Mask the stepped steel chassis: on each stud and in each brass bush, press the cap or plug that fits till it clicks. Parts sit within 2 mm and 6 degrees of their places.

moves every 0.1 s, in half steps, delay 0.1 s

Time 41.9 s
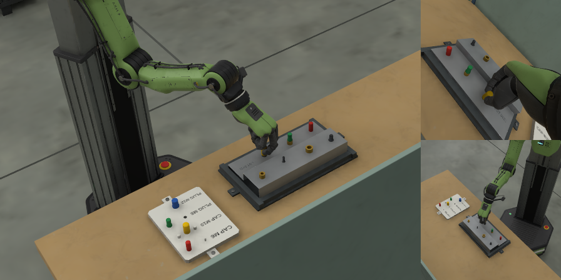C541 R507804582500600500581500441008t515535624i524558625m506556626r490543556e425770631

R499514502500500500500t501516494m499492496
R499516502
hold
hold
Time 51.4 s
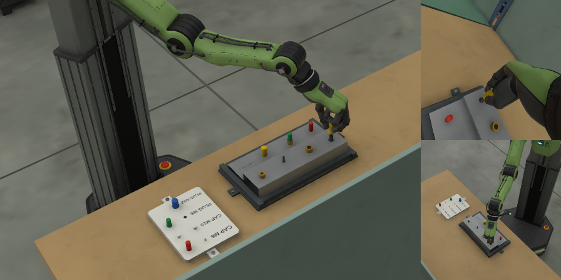C541 R551794586499600500593501464007t515536624i524559625m506557625r490543556e462743624

R499516502
R499510502500500500500
hold
R500500500
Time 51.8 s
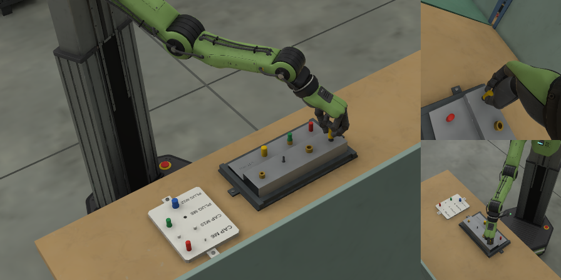C541 R551797586500600500593500463007t515536624i524559625m506557625r490543556e462744624

hold
R500500500
R500508500
R500516500
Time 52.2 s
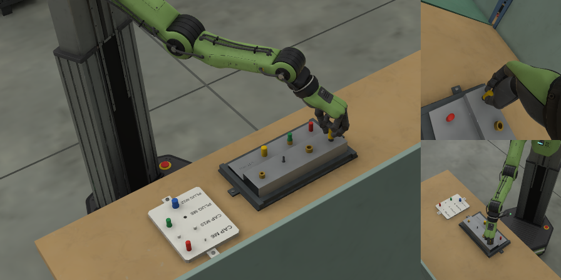C541 R551797586500600500593500463007t515536624i524559625m506557624r490543556e462744624

R500516500
R500512500
R497514501
R497518501
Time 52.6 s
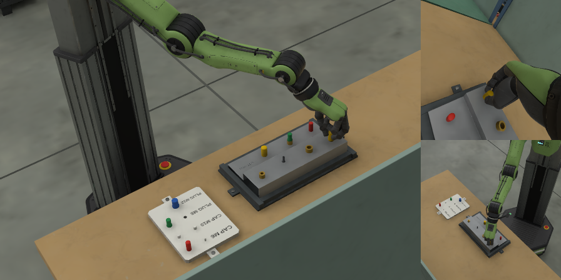C541 R551799586500600500593500463007t515536624i524558625m506557624r490543556e462743624

hold
hold
R499508502
R499502502
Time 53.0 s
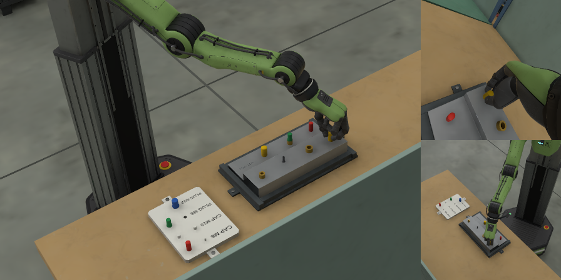C541 R551799586501600500593499463007t514536624i524558625m506557624r490543556e462743624

R499498502
R499494502
Rt502513496m500496499
Rt502511497i498491497m500497499
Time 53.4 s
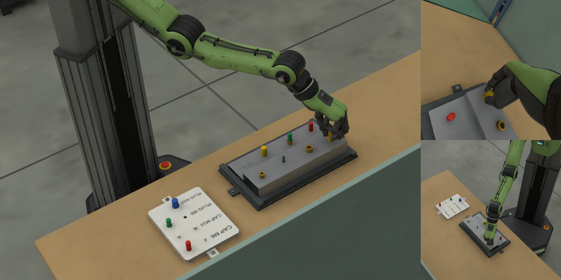C541 R551799586500600500593500463007t514536624i524558625m506557624r490543556e462744624

Rt502513496i498490496m500496498
Rt502515495i497489496m500495498
Rt502512496i498491497m500496498
R500498500t501504499i499497499m500499499
R500500500t500499500i500501500m500501500
Rt500498500i500502500m500502500
R500496500t500497500i500503500m500504500
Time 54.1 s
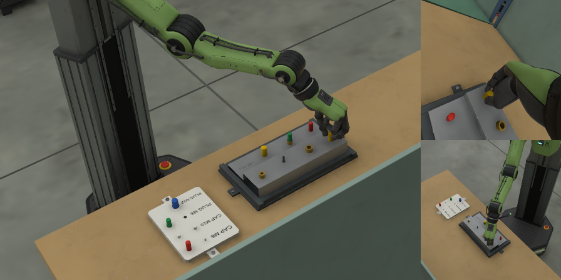C541 R551799586500600500593500463010t514534625i524560626m506559625r490543556e462743624

R500484500t500496500i500504500m500505500
R494474499t500492500i500507500m500508501r500498504
R472474490500504500500t501494500r500499505
R444480478500512500500r500499506
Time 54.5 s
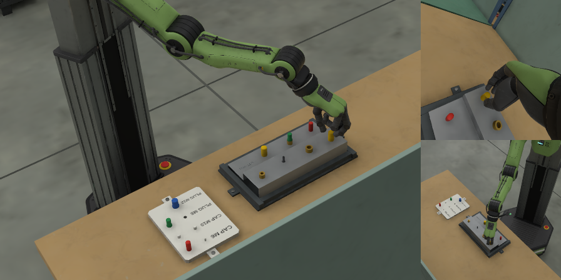C541 R550796586500600500593500463020t514530625i524564626m506564625r490542557e461744624

R419492469500518500500r500499506
R405500462500522500500
R400506459502524501500r500499503
R398508458502528501500
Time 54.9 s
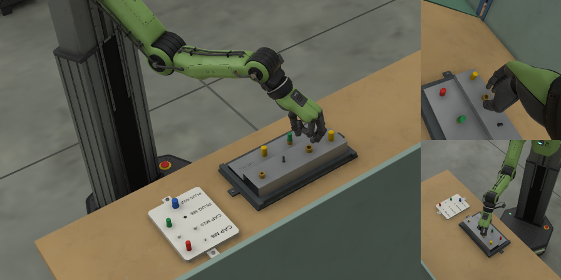C541 R535793579501600500588499452027t515526624i524568626m506568626r490541564e449756625

R398508458500530500500
R396510457499530502500
R396510457501532503500
R396510457502534501500
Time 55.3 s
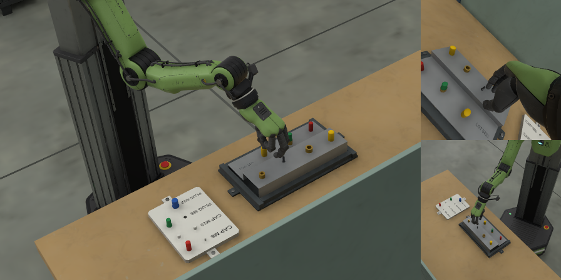C541 R509795569500600500573500432027t515526624i524568626m506568626r490540566e432765622

R396510457500536500500
R399510456499536502500
R400510457499536502500
R401510460499538502500
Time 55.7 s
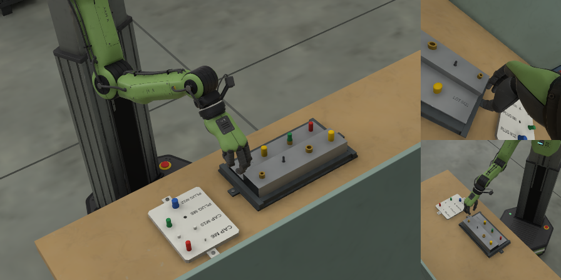C541 R487797560500600500552500415027t515526624i524568626m506568626r490540566e413768617

R405510462502538501500
R411510463500538500500
R416510466500538500500
R422508468499538502500
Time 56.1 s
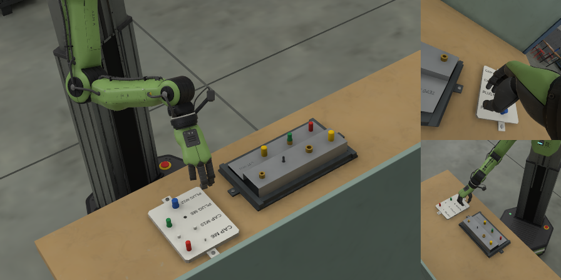C541 R467800552501600500526500403027t515526624i524568626m506568626r490540566e397766611

R432508471499534502500
R443508475499530502500
R457510482499522502500
R472510490499514502500
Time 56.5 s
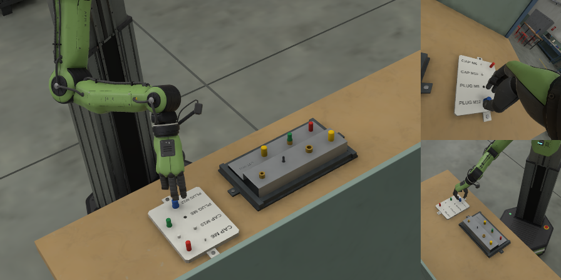C541 R453802546500600500501500400027t515526624i524568626m506568626r490540566e388762607

R485506494500508500500
hold
hold
hold
R502510501500494500500t500504499i499497499m500498499
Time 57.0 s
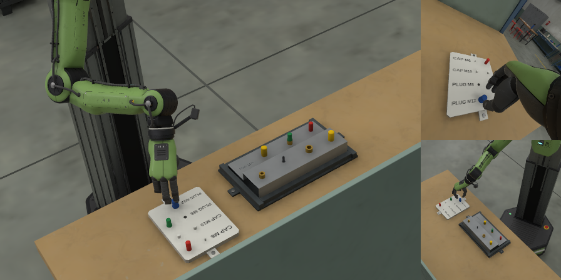C541 R450803545500600500496500400027t515526624i524568626m506568626r490540566e386762606

R502522501500490500500t501508498i499495499m500496498r500500499
R501530503500490500500t500503499i500498499m500498499r500500501
R501528503500492500500t500506498i500497499m500497499r500500499
R500522500500494500500t501510498i499495499m500495499r500500497
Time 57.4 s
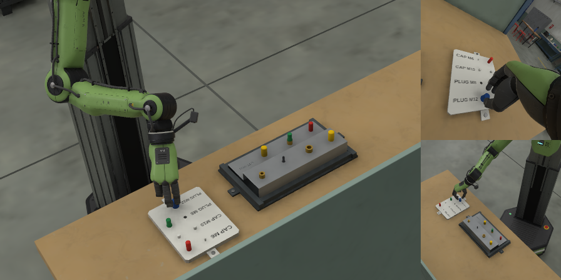C541 R451806545500600500501500400019t516531623i523564625m506565624r490540565e385762608

R500514500500496500500t501511497m500495498
Rt499493502i500504501m500503501r500500502
Rt499489503i501505502m501505503
Rt499488503i501505502m501505503
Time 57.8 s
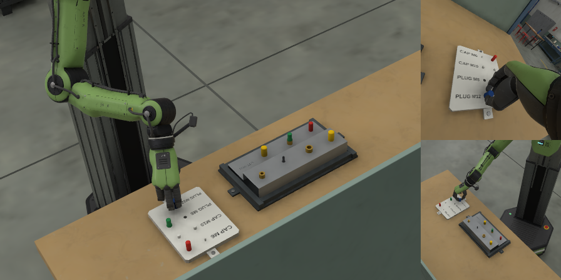C541 R451810546500600500505500400011t516536622i523562624m506562623r490540563e385763609

R501500498t500496501i501501501m500501501
Rt500506500i500494500m500495500
Rt500508499i500492499m500493499
Rt500507499i500492499m500493499
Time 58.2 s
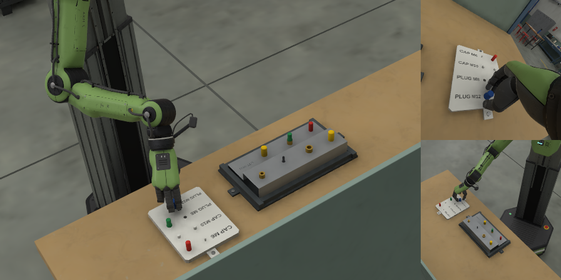C541 R451810545500600500505500400023t515528625i524565626m506565626r490540566e385763609

Rt500505500i500493500m500494500
R500500500500498500500i500495500m500495500
Rt500501499i499498499m500499499
Rt501508497i498496498m499496497r500500498
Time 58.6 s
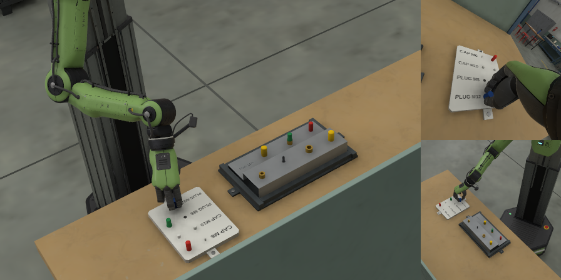C541 R451810545500600500505500400009t515534625i524557626m507558626r490540566e385763609

Rt502515494i498494497m499494496r500500497
R500498500500502500500t502516494i499493497m499493497r500500497
R500486500500506500500t502516495i499491497m500493497r500500497
R504470502500508500500t501514495m500492497r500500497
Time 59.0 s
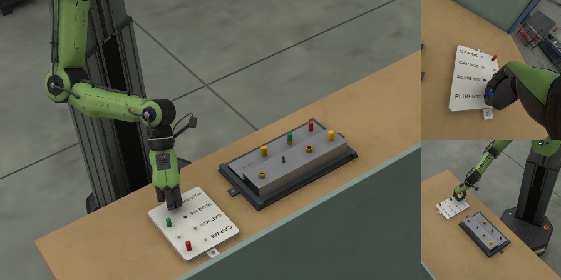C541 R451810545500600500505500400007t515536623i524557625m506558625r490540563e385763609

R515458506500502500500r500500497
R530454511500494500500t501514495r500500497
R551460520500482500500
R567468523500472500500r500501497
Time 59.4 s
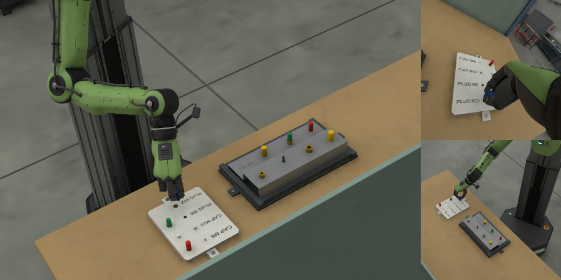C541 R454802547500600500504500400007t515536623i524556625m506558625r490540560e387762607

R576474528502466501500
R583478532500464500500
R587480532500464500500r500501499
R589482533500462500500
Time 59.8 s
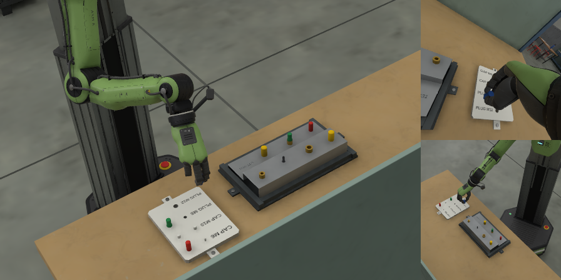C541 R467797552500600500524500403007t515536624i524556625m506558625r490541557e398765610

R594482536500462500500
R598484537501464498500r500501499
R600484538501464498500
R600486538500464500500
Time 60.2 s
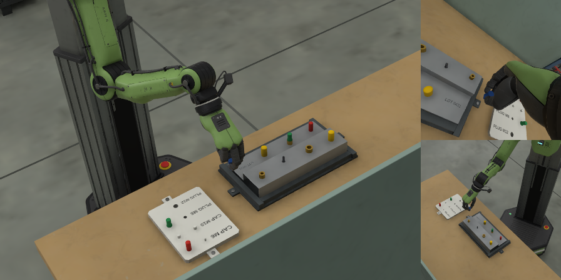C541 R490792560500600500553500415007t515536624i524556625m506558625r490542556e415766615

R602486537501466498500
R602488537501468498500
R601490539501468498500
R600492538499470497500
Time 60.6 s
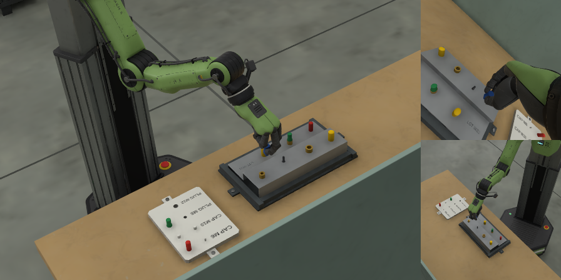C541 R512789568499600500573501432007t515536624i524556625m506558625r490543555e433763619

R590496535499474497500
R576500531500480500500
R556506522500486500500
R537508515501492498500
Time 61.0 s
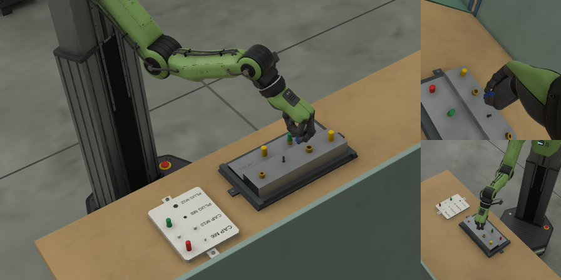C541 R531789575499600500585501447007t515536624i524556625m506558625r490543555e448755622

R519506507501496498500
R505500503
hold
hold
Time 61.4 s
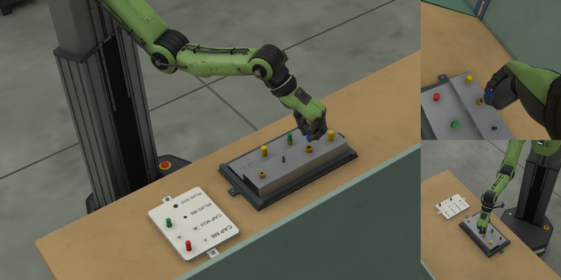C541 R536790577500600500587500451007t515536624i524556625m506558625r490543555e451753622

R499512502
R499522502
R497524501
R498520499t500514495
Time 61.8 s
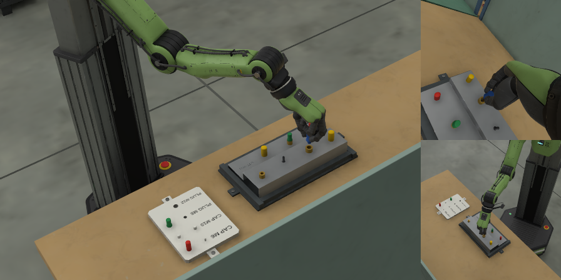C541 R536792577500600500587500451007t515536624i524556625m506558625r490543555e451753623

R500518500
R500516500
hold
hold
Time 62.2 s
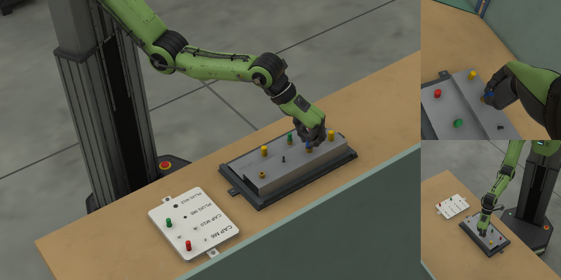C541 R536796577500600500587500451006t515536623i524556625m506558625r490543555e450754623

R500500500
hold
hold
R500506500
R499514502
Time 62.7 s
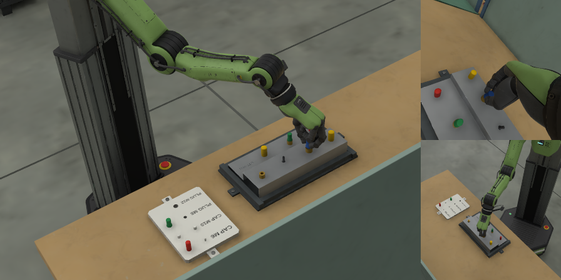C541 R536797577500600500587500451006t515536623i524556625m506558625r490543555e450754623

R499514502
R499516502
hold
hold
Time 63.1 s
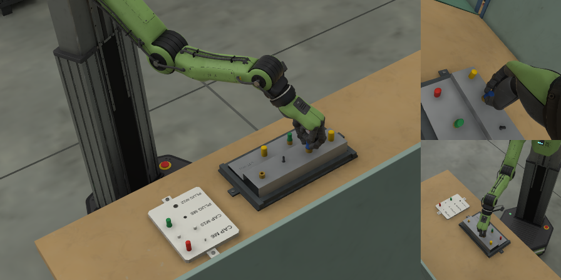C541 R536798577501600500587499451006t515535623i524555625m506557625r490543555e450754623

R499508502
R499502502
R499498502
R499494502
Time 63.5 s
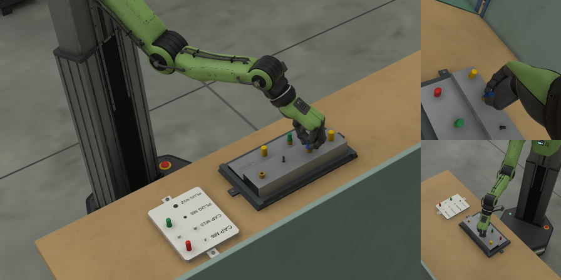C541 R536798577500600500587500451006t515535623i524555625m506557625r490543555e450754623

hold
R499494502
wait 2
R499496502t500507498i499496498m500496498
R499498502t500500499i500499500m500499500
Rt500499500i500501500m500501500
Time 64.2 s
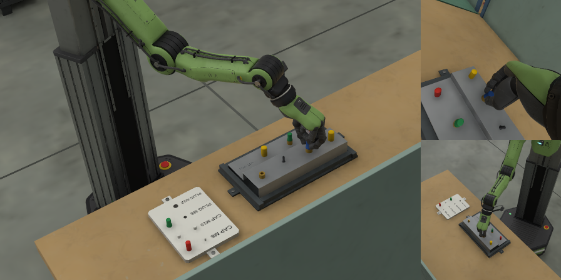C541 R536798577500600500587500451007t515535624i525556625m506558625r490543555e450754623

R500494500t500497500i500503500m500503500
R500482500t500497500i500504499m500504499
R496472498500500500500t500492501i501511500m500508500r500499503
R478474482500508500500t500494501i499509500m500507500r500499505
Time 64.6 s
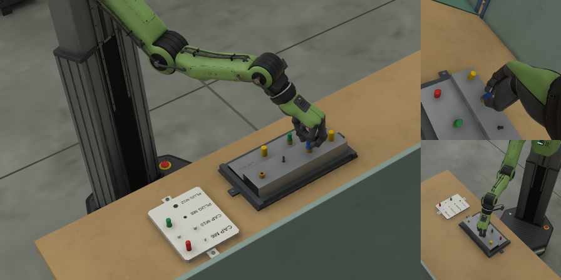C541 R536795577500600500587500451015t514532624i525560625m506562625r490543555e450754623

R457482462500516500500r500499506
R438492445500524500500r500499506
R427500437500528500500r500499505
R421504432500532500500
